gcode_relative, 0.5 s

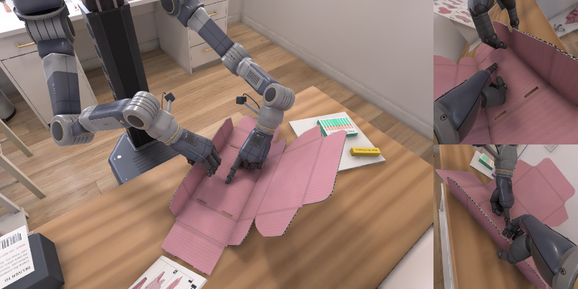R 593 -20 45, 10 6 -99, 69 71 12, 35, tips 15 22 124, 21 72 125, 4 72 125, -13 72 122, -28 74 109. L 639 113 -18, 1 0 -100, -37 93 -1, 0, tips 29 -79 83, 25 -146 94, 5 -39 63, -10 -38 58, -22 -38 55. Base. Camera 948 -236 639, -51 38 -77, 57 82 2

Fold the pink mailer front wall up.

T1 G91 G1 X0.5 Y-0.6 Z-1.0 A0.0 B0.0 C0.0 S26.2
T1 M100 (thumb) 0.2 5.4 0.0
T1 M100 (index) 0.1 -4.0 -0.4
T1 M100 (middle) 0.0 -4.6 0.1
T1 M100 (ring) 0.0 -6.0 -1.0
T1 M100 (little) 0.0 -5.6 0.4
T2 M100 (thumb) 3.3 -11.7 -2.8
T2 M100 (index) 7.3 -7.5 -10.9
T2 M100 (middle) 0.5 -1.5 0.8
